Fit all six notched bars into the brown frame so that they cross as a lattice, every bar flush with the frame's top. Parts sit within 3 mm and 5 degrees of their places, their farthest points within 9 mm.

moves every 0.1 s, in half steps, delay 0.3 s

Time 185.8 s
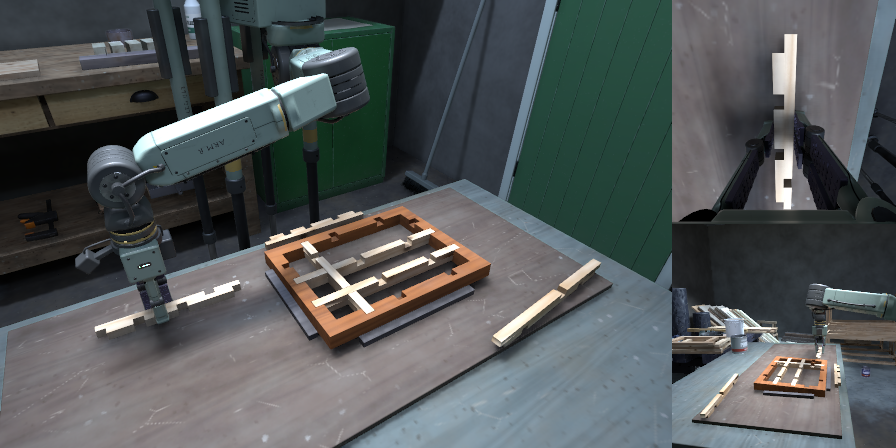C534 R423627374500600501452500588023e498548421

R508432503500496500500
R519424507503488503500
R546442514507478505500
R573468522510470508500
R587490529512466509500e586488539
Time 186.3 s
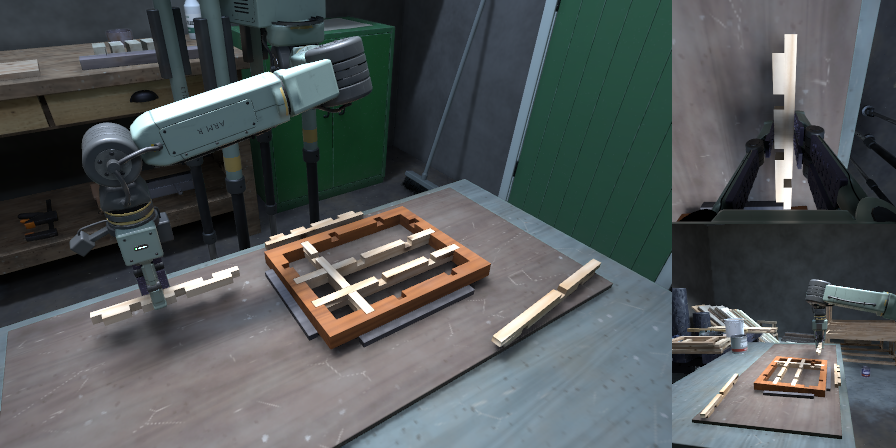C534 R424617374500600500451500587023e499543422

R589498530511464510500e584492543
R589500530511464510500
R587500529509466510500
R588502528509466510500
R588500528509466512500
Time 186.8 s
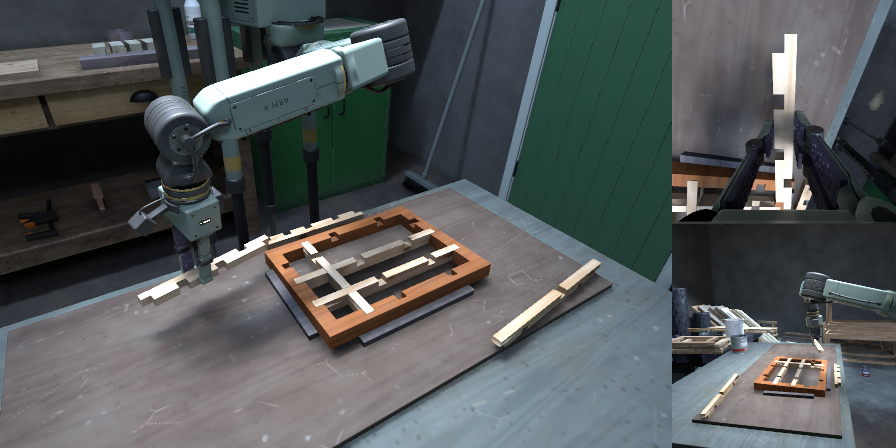C534 R444611381490599507428488569023e517538431

R590500528506464513500
R587500529506464513500
R587500529506466513500
R587500529504466512500
R590500528504466512500
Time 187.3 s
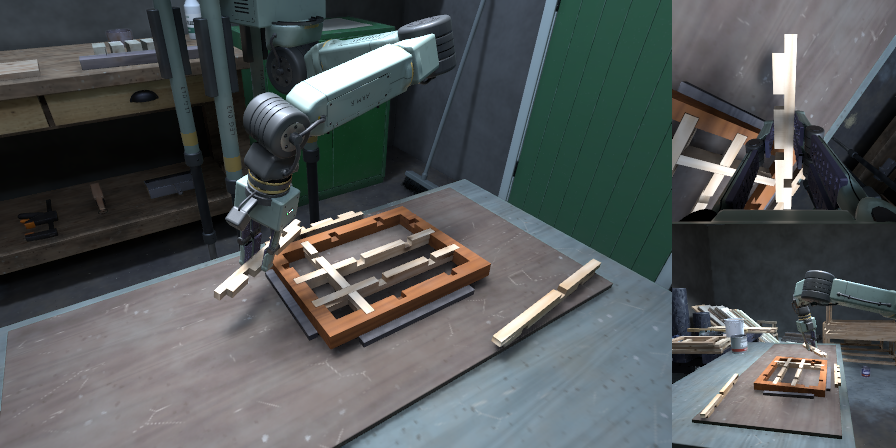C534 R467611389477597508412476542023e539539448

R588500528502466513500
R590500528502464513500
R590500528502464513500
R588500528500466513500
R586500527500466513500
